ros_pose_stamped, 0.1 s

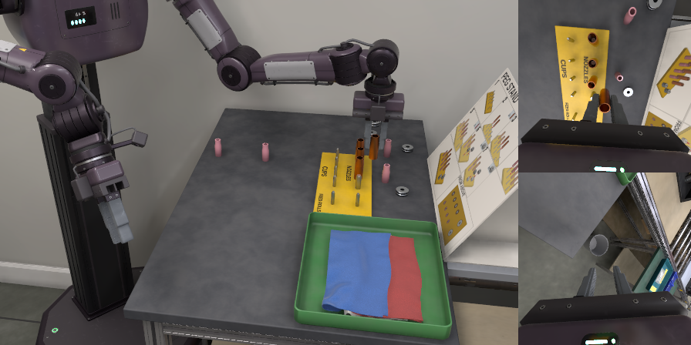R 574 -193 1003, 53 0 -85, 85 0 53, 31. L 546 465 949, 0 1 -100, 75 66 1, 21. Base. Camera 1357 -510 1604, -68 53 -51, 62 79 -1
right_pose: {position: {x: 0.5741, y: -0.1930, z: 1.0031}, orientation: {x: 0.679, y: 0.680, z: 0.194, w: 0.196}}
right_gripper: {position: 0.0313}
left_pose: {position: {x: 0.5463, y: 0.4653, z: 0.9491}, orientation: {x: 0.410, y: 0.912, z: 0.003, w: 0.001}}
left_gripper: {position: 0.0206}
base: {forward: 0.0000, left: 0.0000, turn_left: 0.000}

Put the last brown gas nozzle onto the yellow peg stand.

right_pose: {position: {x: 0.5740, y: -0.1931, z: 1.0030}, orientation: {x: 0.680, y: 0.680, z: 0.194, w: 0.196}}
left_pose: {position: {x: 0.5468, y: 0.4299, z: 0.9503}, orientation: {x: 0.410, y: 0.912, z: 0.001, w: 0.001}}
left_gripper: {position: 0.0168}
base: {forward: 0.0000, left: 0.0001, turn_left: 0.000}
